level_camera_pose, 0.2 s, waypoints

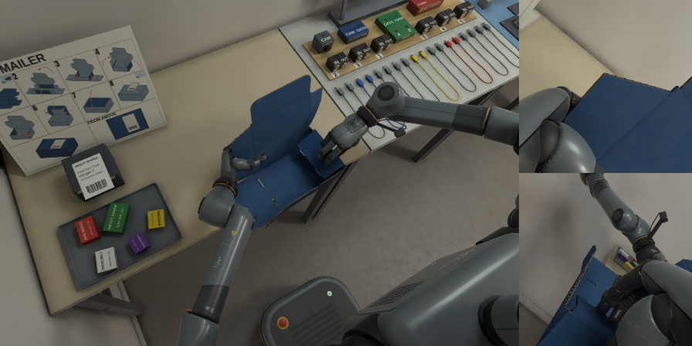R 271 872 464, -27 94 -18, -79 -33 -52, 36, tips 17 20 123, 26 73 125, 6 73 125, -13 40 67. L 46 831 457, 81 20 55, 59 -24 -77, 46, tips 17 -14 124, 26 -75 125, 6 -77 125, -15 -76 121. Base. Camera 1791, 6 90 42, 100 -7 0
R568718366473594482421467448036t500500500i500500500m500500500r500500500 L512708364581520555559476423046t500500500i500500500m500500500r500500500 B500500500

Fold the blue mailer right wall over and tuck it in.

R568719366473595482421468448035m500498500 L512708365581520555559476423038t500496500i500505500m500505500r500505500
